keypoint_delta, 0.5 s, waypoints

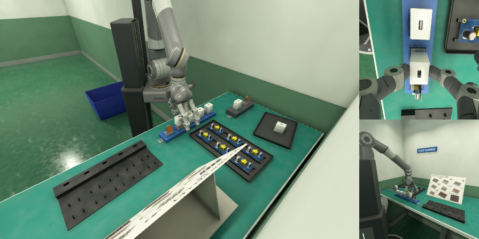R -1 471 644, 3 100 -3, 63 -4 -78, 23, tips 0 -24 175, 30 95 176, 0 22 177, -30 95 177. Base. Camera 564, 0 61 80, 100 0 0

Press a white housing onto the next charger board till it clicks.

R500510501510500487491501511t500522491i500500500m500466484r500500500 B500500500
